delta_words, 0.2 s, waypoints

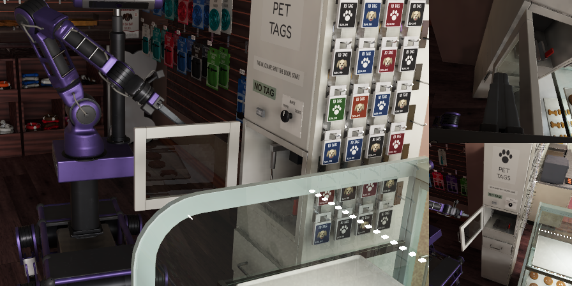R -82 513 1713, 76 64 11, 35 -26 -90, 0. Camera 1634, 1 32 95, 100 -4 0

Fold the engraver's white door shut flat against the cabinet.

R right 3 near 8 open 1
